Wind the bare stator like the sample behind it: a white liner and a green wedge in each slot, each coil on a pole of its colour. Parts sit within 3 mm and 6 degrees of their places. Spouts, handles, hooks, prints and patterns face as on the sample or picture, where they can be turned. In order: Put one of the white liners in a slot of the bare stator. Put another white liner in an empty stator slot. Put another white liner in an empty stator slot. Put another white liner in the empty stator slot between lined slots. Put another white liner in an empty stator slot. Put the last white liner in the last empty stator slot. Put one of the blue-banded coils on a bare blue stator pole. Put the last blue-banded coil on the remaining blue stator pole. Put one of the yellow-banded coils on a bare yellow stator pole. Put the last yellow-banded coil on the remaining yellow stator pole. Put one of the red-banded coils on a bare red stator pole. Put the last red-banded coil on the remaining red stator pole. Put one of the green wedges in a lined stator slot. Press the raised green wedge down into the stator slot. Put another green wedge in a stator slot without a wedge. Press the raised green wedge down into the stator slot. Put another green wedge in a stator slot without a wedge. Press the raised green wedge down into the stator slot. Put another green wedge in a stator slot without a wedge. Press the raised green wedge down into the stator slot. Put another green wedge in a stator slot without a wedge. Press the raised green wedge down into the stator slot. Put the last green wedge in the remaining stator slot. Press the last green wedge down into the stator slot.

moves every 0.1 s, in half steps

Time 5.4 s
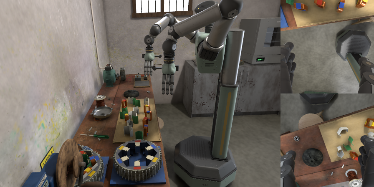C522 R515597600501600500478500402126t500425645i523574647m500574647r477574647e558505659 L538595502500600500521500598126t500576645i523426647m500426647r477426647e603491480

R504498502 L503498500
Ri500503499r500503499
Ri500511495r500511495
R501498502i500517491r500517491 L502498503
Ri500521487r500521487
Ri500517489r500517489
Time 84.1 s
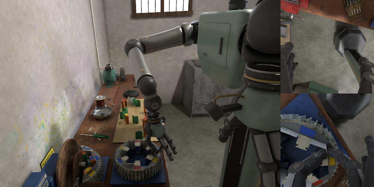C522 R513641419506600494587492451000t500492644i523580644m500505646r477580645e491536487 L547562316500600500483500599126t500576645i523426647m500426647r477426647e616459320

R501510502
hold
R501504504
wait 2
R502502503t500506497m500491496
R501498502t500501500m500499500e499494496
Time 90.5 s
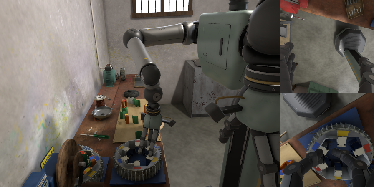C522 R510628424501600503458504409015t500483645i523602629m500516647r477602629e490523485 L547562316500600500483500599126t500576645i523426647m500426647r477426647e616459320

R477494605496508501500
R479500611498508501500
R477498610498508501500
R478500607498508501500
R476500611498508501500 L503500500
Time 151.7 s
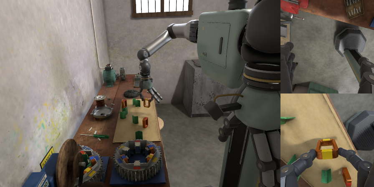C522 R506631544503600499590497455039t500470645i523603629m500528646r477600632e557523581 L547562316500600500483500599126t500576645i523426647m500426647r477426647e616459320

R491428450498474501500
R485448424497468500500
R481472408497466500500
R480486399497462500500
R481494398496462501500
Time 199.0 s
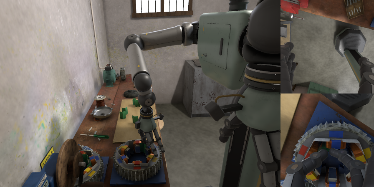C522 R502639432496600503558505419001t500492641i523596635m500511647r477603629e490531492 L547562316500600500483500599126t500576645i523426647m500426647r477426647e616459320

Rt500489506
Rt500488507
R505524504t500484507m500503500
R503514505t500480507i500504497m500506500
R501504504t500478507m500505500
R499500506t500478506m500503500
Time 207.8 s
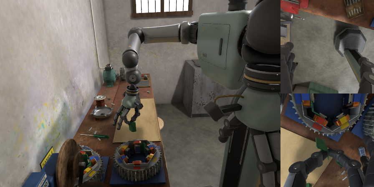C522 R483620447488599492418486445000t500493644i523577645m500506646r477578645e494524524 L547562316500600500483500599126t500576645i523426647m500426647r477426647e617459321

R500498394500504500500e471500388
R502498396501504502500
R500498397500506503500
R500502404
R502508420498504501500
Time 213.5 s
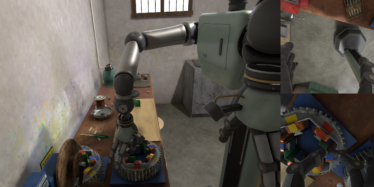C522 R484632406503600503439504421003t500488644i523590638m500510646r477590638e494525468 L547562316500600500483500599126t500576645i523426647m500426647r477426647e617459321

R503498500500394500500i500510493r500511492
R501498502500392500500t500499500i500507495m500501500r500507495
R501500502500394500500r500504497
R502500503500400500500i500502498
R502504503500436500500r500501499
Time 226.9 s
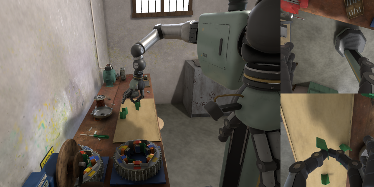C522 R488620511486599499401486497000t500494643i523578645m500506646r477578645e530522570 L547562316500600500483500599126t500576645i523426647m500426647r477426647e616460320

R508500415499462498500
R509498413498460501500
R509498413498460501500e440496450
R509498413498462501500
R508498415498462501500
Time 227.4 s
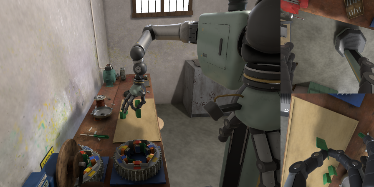C522 R490620487487599493409486461000t500494643i523578645m500506646r477578645e514522556 L547562316500600500483500599126t500576645i523426647m500426647r477426647e617460321

R510498411500462500500
R509498413500462500500t500528481m500456462
R508498415498462501500e453498428
R508500415498462501500
R510498414500460500500
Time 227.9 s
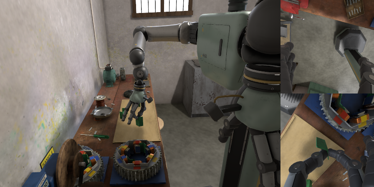C522 R492620460490599489431485429000t500494643i523578645m500506646r477578645e500523537 L547562316500600500483500599126t500576645i523426647m500426647r477426647e617460321

R512498413499460498500
R508498415497462500500
R507498414498462501500
R508498415498462501500e477494413
R510498414500462500500e480494411
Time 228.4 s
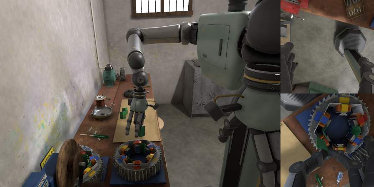C522 R495620436496599485462485409000t500494643i523578645m500506646r477578645e492524515 L547562316500600500483500599126t500576645i523426647m500426647r477426647e617460321

R508500415498462501500e487500416
R510502417498462501500
R508504425498466501500
R508508435500470500500
R506514449499478498500
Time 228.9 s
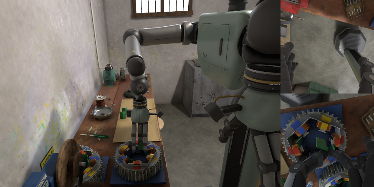C522 R497622414500599485495485401000t500494643i523578645m500506646r477578645e489524494 L547562316500600500483500599126t500576645i523426647m500426647r477426647e617459320

R505520462497488500500
R503522480498496501500
R502520496
hold
R502502503
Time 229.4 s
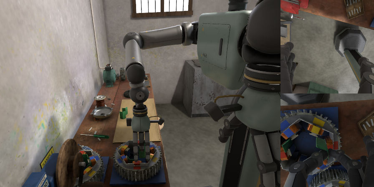C522 R497627408501599484500484401000t500494643i523578645m500506646r477578645e490528488 L547562316500600500483500599126t500576645i523426647m500426647r477426647e617459321

hold
hold
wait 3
R501498504
hold
R502500503
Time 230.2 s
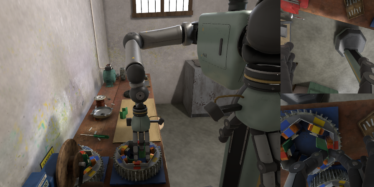C522 R497627409501599484500484401000t500494643i523578645m500506646r477578645e490528488 L547562316500600500483500599126t500576645i523426647m500426647r477426647e617459321

hold
hold
R503502500
R503508500
R503510500
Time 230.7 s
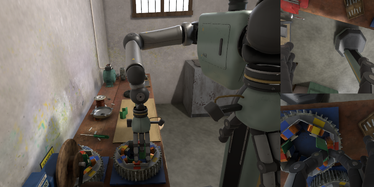C522 R498628409501599484500484401000t500494643i523578645m500506646r477578645e490529488 L547562316500600500483500599126t500576645i523426647m500426647r477426647e617459321

R501510502
R501510502
R501510502
R501508502t500528482m500455461
R502508503
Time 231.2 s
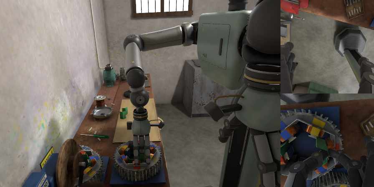C522 R497631408501599484500484401000t500494643i523578645m500506646r477578645e490531488 L547562316500600500483500599126t500576645i523426647m500426647r477426647e617459321

R502508503
R503508505
hold
R502506506
hold
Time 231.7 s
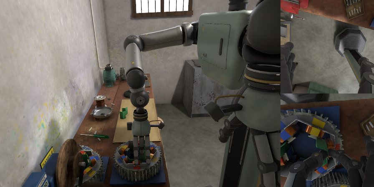C522 R497632408501599484500484401000t500494643i523578645m500506646r477578645e490531488 L547562316500600500483500599126t500576645i523426647m500426647r477426647e617459320

hold
R503510505514500500500e504494458
R503518508529498499500e510490421
R504520502533498498500
R504520499532500500500
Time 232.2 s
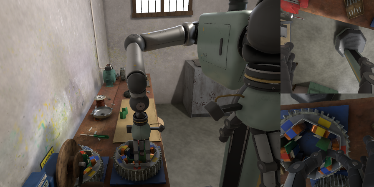C522 R497633410502600499501499400000t500492644i523578645m500505644r477578645e492529476 L547562316500600500483500599126t500576645i523426647m500426647r477426647e617459320

R504516499520500500500m500457464
R504514502
hold
hold
R503520500
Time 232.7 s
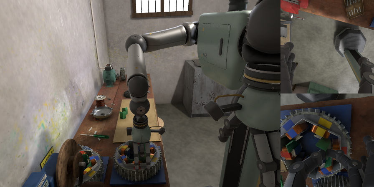C522 R497634409501600507501507400000t500492644i523578645m500505644r477578645e494529469 L547562316500600500483500599126t500576645i523426647m500426647r477426647e616459320

R502528496
R502532496
R504530499t500531479m500459467
R504524502
hold
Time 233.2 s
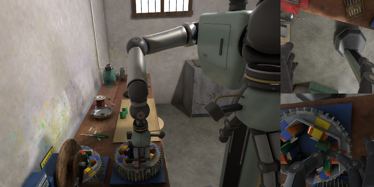C522 R497638408501600508501508400000t500492644i523578645m500505644r477578645e495532467 L547562316500600500483500599126t500576645i523426647m500426647r477426647e616459320

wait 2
R502504503t500517491m500476486
R502498503t500500501m500499500
R502498503t500499500m500499500
R502498503m500500499
R502498503t500500499m500500499
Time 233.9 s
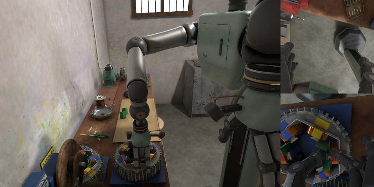C522 R497638408501600508501508400000t500490645i523578645m500507645r477578645e495532467 L547562316500600500483500599126t500576645i523426647m500426647r477426647e617459321

R502496503500498500500t500500499
R502486503500488500500
R504476502500476500500
R516474501496470501500
R526476501491464501500t500499500i500503499m500499500r500503499
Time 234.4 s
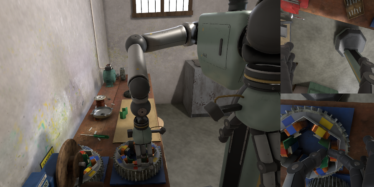C522 R498635408500600508513508401000t500490644i523578645m500507644r477578645e494529468 L547562316500600500483500599126t500576645i523426647m500426647r477426647e617459321

R518484502493436500500t500498500i500513493m500502501r500514492e495472503
R508494501497406500500t500498501i500515491m500503502r500517490e500466490
R504498502500394500500t500498501i500514492m500504502r500517489
R501498502502392499500i500512491r500512491
R501500502502392499500i500510492r500508493e506462484
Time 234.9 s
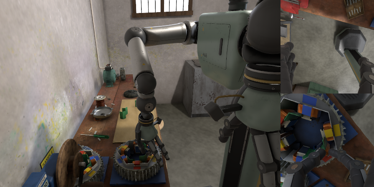C522 R501632408497600503584504445005t500488645i523595636m500510646r477597634e494520468 L547562316500600500483500599126t500576645i523426647m500426647r477426647e617459320

R501500502500400500500
R502504503500436500500i500505496r500503497
R502510503r500502498
R500514503
R497516502
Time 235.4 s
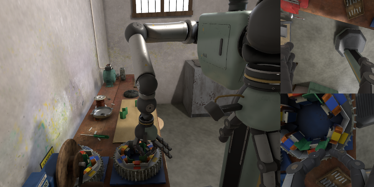C522 R501634408496600501599504491005t500488644i523603629m500511646r477602629e495516465 L547562316500600500483500599126t500576645i523426647m500426647r477426647e617459321

R498522501
R503530500t500497501
R503536500499500498500t500495502
R502538503t500494503e499538498
R503530505e498534501
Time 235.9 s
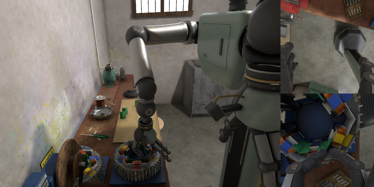C522 R499639408495600501599505491002t500491642i523603629m500511646r477602629e495520465 L547562316500600500483500599126t500576645i523426647m500426647r477426647e616460320

Rt500492505
Rt500491505
Rt500490506
Rt500486506m500503500
R503512505t500482506m500505500
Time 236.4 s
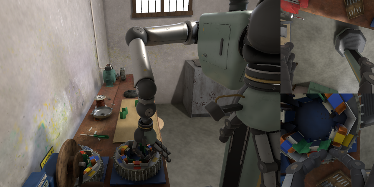C522 R500638407495600500599505491004t500490642i523603629m500512646r477602629e495521465 L547562316500600500483500599126t500576645i523426647m500426647r477426647e616460320

R502504503t500480506
R498498504t500480506
R498492504t500482505
R501484504
R501474504t500503499
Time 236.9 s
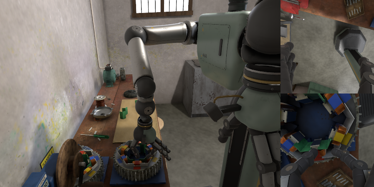C522 R499637408496600501599504491027t500471648i523603629m500516646r477602629e494520466 L547562316500600500483500599126t500576645i523426647m500426647r477426647e617460321

R497464517500506500500t500510497
R494460533500512500500t500511497
R485466555499522498500
R479478574499532496500
R476490583499536496500e485492579
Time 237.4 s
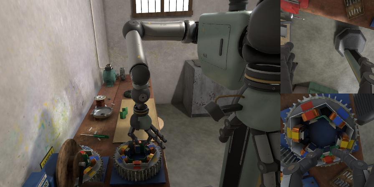C522 R495628421498600501596502471017t500481645i523603629m500516646r477602629e491514479 L547562316500600500483500599126t500576645i523426647m500426647r477426647e617460321

R476496586498536497500e491494577
R476498586499538498500
R477498585499538496500
R474498585498536497500
R476500586499536498500
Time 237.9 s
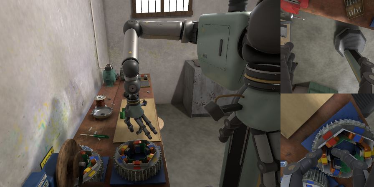C522 R489628441501600500582499443016t500482645i523603629m500516646r477602629e490513503 L547562316500600500483500599126t500576645i523426647m500426647r477426647e617460321

R476500586499538498500
R476500586498538497500e516498582
R476500586498536497500e520496576
R476498586497536500500e525498580
R476498586497538500500e530504580
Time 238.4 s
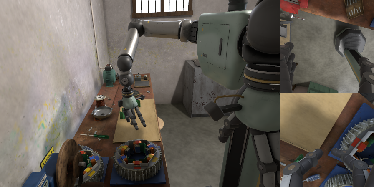C522 R481627467502600497554496416016t500482645i523603629m500516646r477602629e495513526 L547562316500600500483500599126t500576645i523426647m500426647r477426647e617459320

R477500585496538498500e535518580
R477500588498536497500e539522578
R477500588499536498500
R476500586497538500500
R477500585497536500500
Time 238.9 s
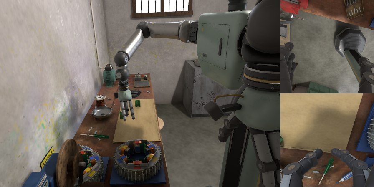C522 R474628488502600493524493403016t500482645i523603629m500516646r477602629e506517547 L547562316500600500483500599126t500576645i523426647m500426647r477426647e617460321

R477498585497536500500
R476498583497538500500
R476500583497536502500
R476500583497536502500e536500536
R478504582497536500500
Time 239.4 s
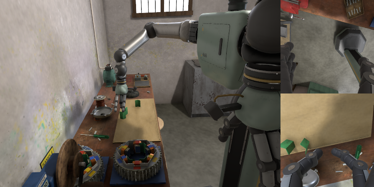C522 R466628513499599489486489402016t500482645i523603629m500516646r477602629e517518560 L547562316500600500483500599126t500576645i523426647m500426647r477426647e617459320

R479510577498536501500
R484524568498532501500
R486530552498526501500
R492536533498520501500
R496536515498514501500
